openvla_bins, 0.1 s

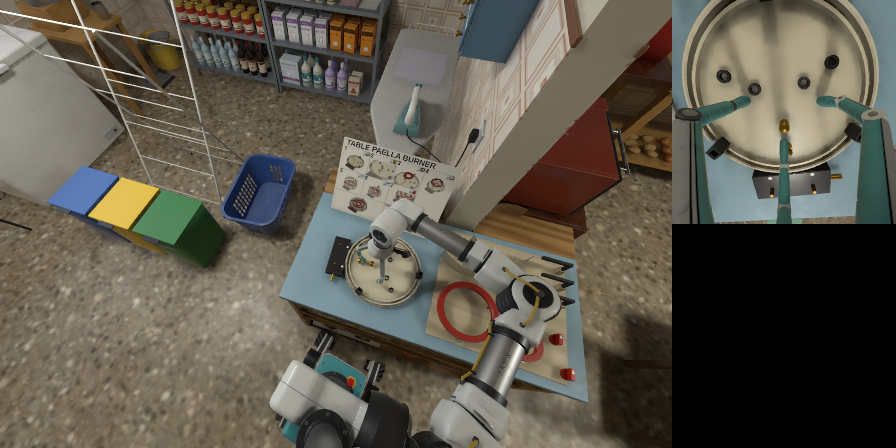R 144 148 999, 1 48 88, -79 54 -29, 96, tips 0 -63 199, 54 31 199, -33 19 198. Base. Camera 1798, -1 -47 -88

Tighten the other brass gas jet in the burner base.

128 128 128 128 128 128 204 128 128 128 128 128 128 126 129 127 128 128 128
